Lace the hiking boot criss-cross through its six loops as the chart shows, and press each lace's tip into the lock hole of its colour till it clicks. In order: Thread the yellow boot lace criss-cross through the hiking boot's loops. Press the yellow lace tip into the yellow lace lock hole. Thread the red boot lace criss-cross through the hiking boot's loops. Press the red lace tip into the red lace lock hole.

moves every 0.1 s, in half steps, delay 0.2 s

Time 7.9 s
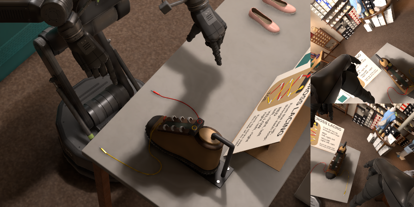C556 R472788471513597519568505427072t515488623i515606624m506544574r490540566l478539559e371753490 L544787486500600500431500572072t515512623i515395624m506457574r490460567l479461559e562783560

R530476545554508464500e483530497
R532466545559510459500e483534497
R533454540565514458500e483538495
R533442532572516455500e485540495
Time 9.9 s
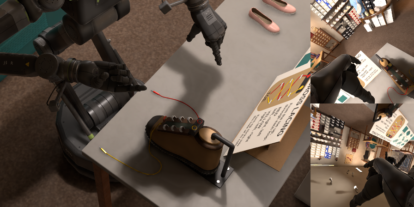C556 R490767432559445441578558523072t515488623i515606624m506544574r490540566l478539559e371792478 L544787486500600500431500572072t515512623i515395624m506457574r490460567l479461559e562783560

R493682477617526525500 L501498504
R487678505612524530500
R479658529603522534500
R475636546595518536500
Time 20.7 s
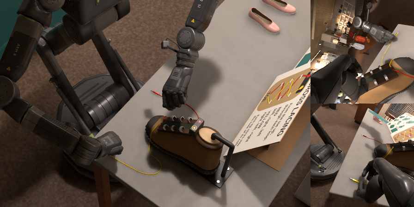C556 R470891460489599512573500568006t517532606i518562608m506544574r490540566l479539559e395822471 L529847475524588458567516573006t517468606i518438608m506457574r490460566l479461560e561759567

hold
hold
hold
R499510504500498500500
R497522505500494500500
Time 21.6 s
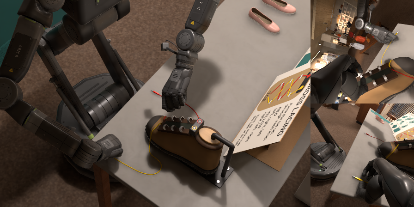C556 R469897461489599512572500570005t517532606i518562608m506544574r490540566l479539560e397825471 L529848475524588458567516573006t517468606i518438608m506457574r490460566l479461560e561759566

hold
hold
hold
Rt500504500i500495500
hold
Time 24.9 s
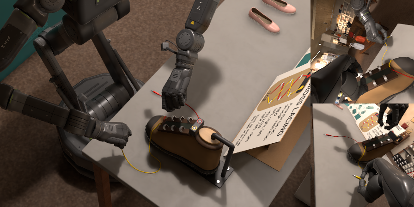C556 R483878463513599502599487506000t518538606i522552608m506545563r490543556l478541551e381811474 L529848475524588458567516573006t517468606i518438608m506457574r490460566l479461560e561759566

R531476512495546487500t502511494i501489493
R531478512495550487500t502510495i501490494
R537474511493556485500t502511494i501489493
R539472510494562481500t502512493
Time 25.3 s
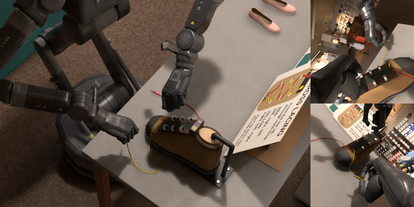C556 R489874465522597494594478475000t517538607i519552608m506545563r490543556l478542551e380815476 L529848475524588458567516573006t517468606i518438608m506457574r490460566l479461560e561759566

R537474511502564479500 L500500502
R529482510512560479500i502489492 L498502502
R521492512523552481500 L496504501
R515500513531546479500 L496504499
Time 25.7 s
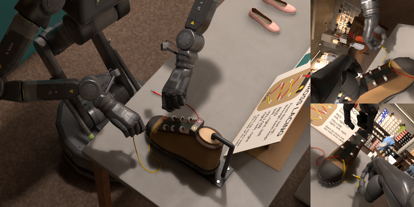C556 R497870466530594485573467440000t518538606i519552608m506545563r490543556l478542551e385834483 L529849475524588458567516573006t517468606i518438608m506457574r490460566l479461560e561760566

R513502514534542479500t501509495i501491494 L496506499
R513502516534540479500t501506497i501494496 L496506499
R516502517534540479500t501505497i500495496 L496506499
R516502517534542479500 L496506499
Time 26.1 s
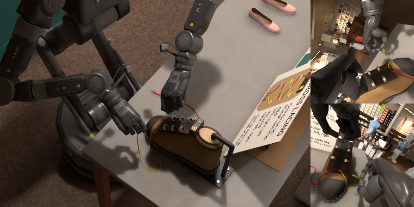C556 R500870469540591495547475415000t518538607i521552608m506545563r490543556l478542551e391845490 L528850475524588458567516573006t517468606i518438608m506457574r490460566l479461560e561761565

R514502518534542479500 L496508501
R514502518534540479500 L496508499
R514502518534540479500 L496508499
R516502517534542477500 L493508497
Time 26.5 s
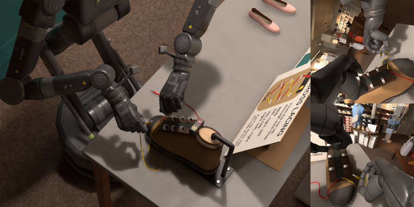C556 R503870472553584504518493402000t518538606i520553608m506545563r490543556l478542551e397856500 L527852474524588458567516573006t517468606i518438608m506457574r490460566l479461560e560763564

R516502517534542477500 L491510498
R516502519534542479500 L491510498
R516500517534540479500 L494510499
R516502517532538479500 L496508499
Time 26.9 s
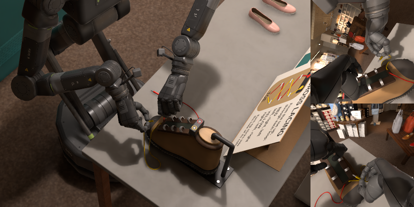C556 R507870475567574505490516402000t518538606i520553608m506545563r490543556l478542551e406864511 L525854473524588458567516573006t517468606i518438608m506457574r490460566l479461560e560765562

R518506511527532482500e539518539 L498506498
R521508502518522488500e533512522 L498504500
R517508494509512494500 L498502500
R513508493
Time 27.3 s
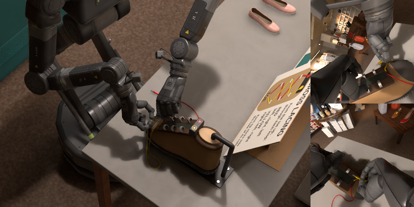C556 R511871477577564502472537411000t518538606i520553608m506545563r490543556l478542551e414868519 L525856473524588458567516573006t517468606i518438608m506457574r490460566l479461560e559766561

hold
hold
hold
R504504499495508505500
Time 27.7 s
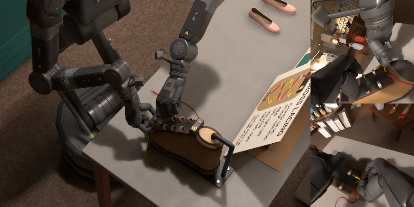C556 R512873476577563502471538412000t518538606i520553608m506545563r490543556l478542551e416869519 L524856472524588458567516573006t517468606i518438608m506457574r490460566l479461560e559766561

R509508496489516508500
R511508496487516509500
R510504498489510506500
R507498496491506506500 L500500500500500498500
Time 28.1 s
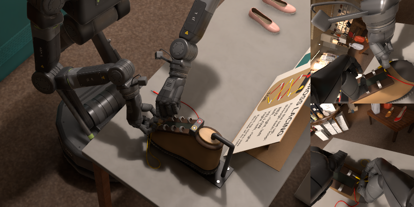C556 R514874475574566493463532413000t518538606i520553608m506545563r490543556l478542551e420869521 L524856472524588458567516573006t517468606i518438608m506457574r490460566l479461560e559766561

R509494496491506504500 L498504498499500496500
R513490493491506504500e518496488 L495506497
R513490493490506502500e514494481 L495508497499498496500
R513488491489504496500e505496483 L491516487496496489500e486516480
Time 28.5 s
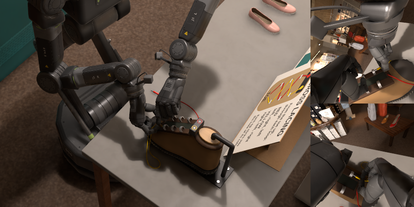C556 R515874474572568485458525413000t518538606i520553608m506545563r490543556l478542551e423869521 L524857472526587458567515573006t517468606i518438608m506457574r490460566l479461560e558767560

R513490491489502488500 L486528480494496481500e478528472
R513490491485498478500 L487540478494496479500e477542468
R509492494482498473500 L496542480494496479500e482546473
R504496499485498478500i501494497 L502530489495496487500e491536484
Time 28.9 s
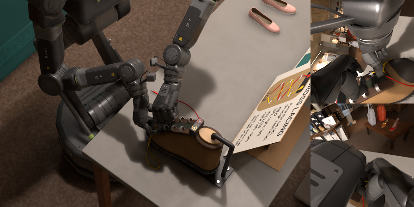C556 R518872471576561479458521412000t518538606i520553608m506545563r490543556l478542551e422869519 L523862468535583456567510574006t517468606i518438608m506457574r490460566l479461560e555772555

Rt501507496i501493496 Le499516496
R501498504t500505497i500495497 L503500504
hold
hold
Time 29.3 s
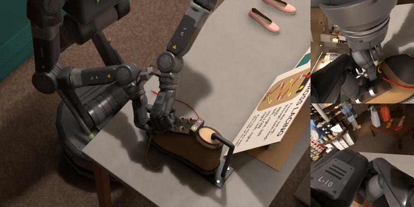C556 R519871471582553476461520410000t518538606i520553608m506545563r490543556l478542551e418869521 L523866467541580455566508575006t517468606i518438608m506457574r490460566l479461560e554776553

hold
Lt500497500i500503500
Lt500495500i500505500
Li500505500
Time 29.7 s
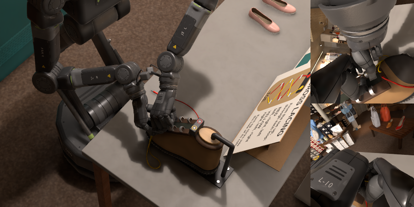C556 R519871471582553476461520410000t518537606i519553608m506545563r490543556l478542551e418869521 L523866467541580455566508575005t518467606i518439608m506457574r490460566l479461560e554776553

Li501505500
Li501505500
Lt500499500i501505500
Lt500498500
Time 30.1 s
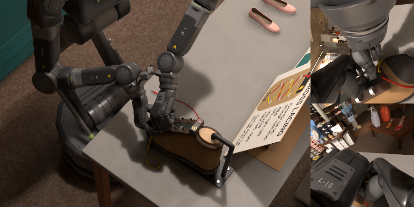C556 R519871471582553476461520410000t518537606i519553608m506545563r490543556l478542551e418869521 L523866467541580455566508575000t517463607i519445608m506457574r490460566l479461560e554776553

Lt500500499i500502499
Lt501495496i501505496m500500498r500499498l500500498
Lt501491494i501509493m500500497r500500497
Rt501504498i501496497 Lt501490494i502510493m500500497r500500497l501500497
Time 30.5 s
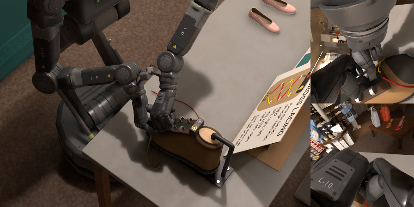C556 R519871471582553476461520410000t518537606i519553608m506545563r490543556l478542551e418869521 L523866467541580455566508575000t518463606i519448608m506457573r490460566l479461559e554776553

Rt500501499i500499499 Lt501490495i500510494m500500497r500500497
Rt499500500i500501500 Li499511493m500500497r500500497l501499498
Rt500499500i500502500 Lm500500497r500500497l500500498
Rt500498500i500502500 Lt502492497i501508495m500500497r500500497l500500498
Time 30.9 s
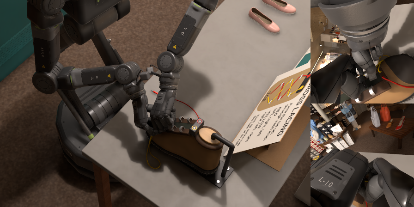C556 R519871471582553476461520410000t518537606i519553608m506545563r490543556l478542551e418869521 L523866467541580455566508575000t517461605i520449607m506457569r490460562l479460556e554776553

Rt500497500i499503500 Lt502496498i501505497m500500497r500500497l500500498
Rt500494500i499507500m500499502r500499501l500499501 Lt501497499i500504497m500500497r500499497l500499498
Rt500494500i499507500m500499505r501497503l501498504 Lm500500497l500499498
Rt500495500m500498507r500498506l500499503 Lm500499498l500499498
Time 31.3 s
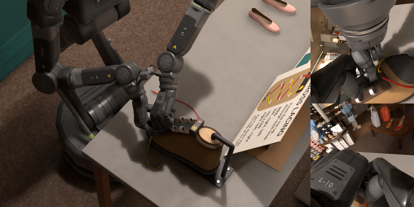C556 R519871471582553476461520410004t517533606i518557608m506545563r490542556l478542551e418869521 L523866467541580455566508575000t518461606i520449608m506457565r491460558l479460553e554776553

Rt500500501m500499507r500499504l501498505 Lr499499499
Rt500503500m500500506r500500503l500500503 L500496502498500498500
R493492504494500493500m500500502r500500502l500500503 L504488499490498490500
R483488506489500484500m500500502r500500502l500500502e483498508 L507480496482498481500m500499499r500499499l500499499e513520505
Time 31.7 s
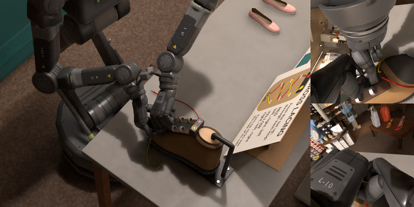C556 R519871471582553476461520410008t517530607i518562608m506543572r490540562l478540557e418869521 L523866467541579455566508575000t517461606i520449608m506456563r490458557l478459551e554776553

R477486507483500477500t500501500r500500502e449498523 L506474499476498472500e520536510
R477484509480500473500r500500502e444496528 L504474499473498467500e520546510
R477482507482496471500r500500502l501500501 L500474502476500470500t502496498i501505497r500499500e514534507
R478482504486490470500 L500478502483500479500t502495497i501506496e512524508
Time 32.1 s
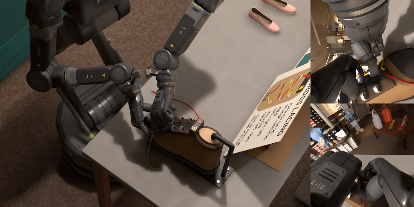C556 R516868471588539472463516408006t517532606i518562608m507543574r490540564l478540558e410869524 L525861465554564446566508575000t517462606i520449608m506455562r490458556l478458551e557782555

R484484499493488477500 L501478506497500495500t501497498i500504497e512506510
R491486498499486484500l500499501 L502482508506500507500e515494513
R497490496502486489500 L504484511509500513500e518488517
R499490494502486489500 L502484510509500513500e518492517
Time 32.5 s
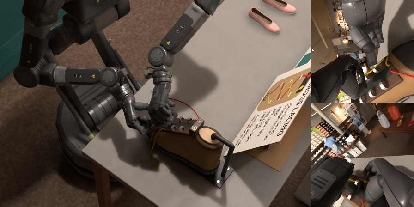C556 R513865471595523477473516405006t517532606i518562608m507543574r490540566l479539559e400866525 L525857466558558443567507574000t518462606i519449607m506455562r490457556l478458551e559784557

L502488508506500509500
R500496500502496498500 L499496504503500505500
hold
hold
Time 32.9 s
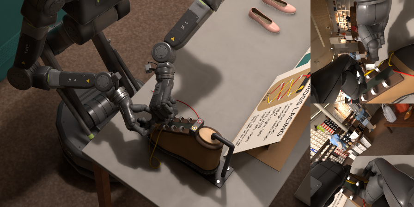C556 R512864471597518483480518404006t517532606i518562608m507543574r490540566l478539560e397865521 L525856467554564445566508574000t518462606i519449607m506455562r490457556l478458551e562783559

hold
hold
R525486503506508517500
R548476505509514533500
R554478505508510529500 Lt501496498i501504497
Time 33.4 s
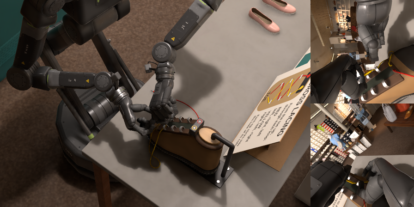C556 R513863470596522482478519404006t517532606i518562608m507543574r490540566l478539560e399865520 L525856467554564445566508575000t518462606i519449607m506455562r490457556l478458551e562783559

R539496502 Lt501495498i501505497
R520504498501502504500 Lt501494498
R510502498 L498496502i501506497
R506500501
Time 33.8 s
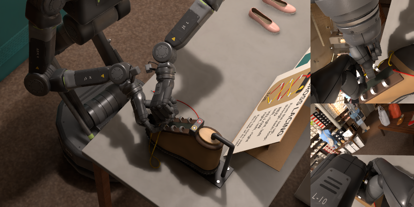C556 R521862470591535478471519406006t517532606i518562608m507543574r490540566l478539560e413868517 L525856467554564445566508575000t518462606i519449608m506455562r490457556l478458551e562783559

Rt500502500i500497500
Rt500505500i501495500
Ri501495500
Ri501495500
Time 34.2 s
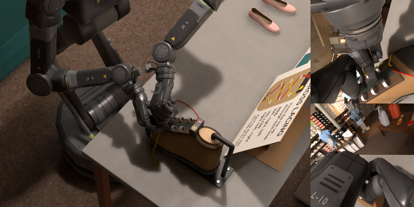C556 R522862470591535478470519406002t517534606i518560608m507543574r490540566l478539560e414868517 L525856467554564445566508575000t518462606i519449608m506455562r490457556l478458551e562783559

Ri500495500
Rt500501500i500495500
Rt500498500i500499500
Rt501501498i501497498m500500499r500500499l501500498
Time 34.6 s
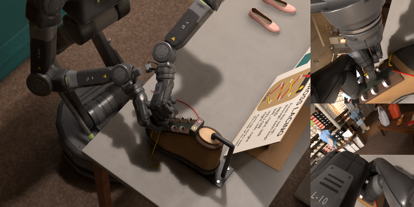C556 R522862470591534478470519406000t517537607i519554608m507543574r490540566l478539560e414868517 L525856467554564445566508575000t518462606i519449608m506455562r490457556l478458551e562783559

Rm500500498r500501498 Lt501496498i501505497
Rt500504498i500496498m500500497l501500498 Lt500499499i500502499
Ri500496498r500501498l500501498 Lt500501500i500499500
Rt500505498i501495498m500500497r500500497 Lt500502500
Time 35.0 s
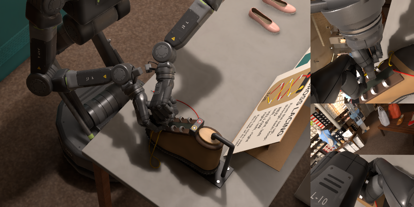C556 R522862470591534478470519406000t518536606i519553608m507543572r490541564l479539558e414868517 L525856467554564445566508575000t518462606i519449608m506455562r490457556l478458551e562783559

Rt500506498i501495497r500500497l500501498 Lt500502500i500498500
Ri501494496m500500498l500500498 Lt500503500i499497500
Rt501507497i502493496m500501498r500501498l500501498 Lt500506500i499493500m500500502r500501501l500501501
Rt501508496m500501498l500501498 Lt500505501i499491500r500500503
